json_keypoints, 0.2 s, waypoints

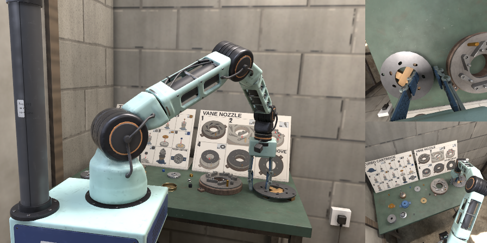R 507 -384 29, 1 -1 -100, 3 100 -1, 48. Base. Camera -579 -229 452, 98 14 -17, 14 -99 4
{"arm": {"points": [506.5, -383.2, 148.8, 506.1, -418.2, 29.1, 508.1, -350.4, 28.5]}, "base": [0.0, 0.0, 0.000]}

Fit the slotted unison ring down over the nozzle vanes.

{"arm": {"points": [506.6, -382.8, 148.9, 506.7, -411.1, 29.1, 507.8, -356.4, 28.7]}, "base": [-0.2, -0.2, 0.000]}
